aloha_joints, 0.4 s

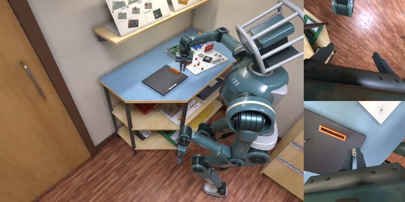R joints 81 63 -77 115 -92 97 131, 410 -279 884, 0 -1 -100, -98 -18 0, 12. L joints -11 -2 1 126 -2 -115 -2, 290 229 670, 0 0 -100, 0 100 0, 110. Torso joints 302. Base. Camera 274 792 1697, 22 -65 -73, -95 -31 -2
[-0.194, -0.029, 0.016, 2.202, -0.029, -2.007, -0.033, 1.00, 1.416, 1.101, -1.336, 2.001, -1.598, 1.691, 2.280, 0.11, 0.302, 0.000, 0.000, 0.000]

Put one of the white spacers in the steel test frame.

[-0.194, -0.029, 0.016, 2.202, -0.029, -2.006, -0.034, 1.00, 1.411, 0.953, -1.347, 1.936, -1.623, 1.694, 2.209, 0.06, 0.302, 0.000, 0.000, 0.000]
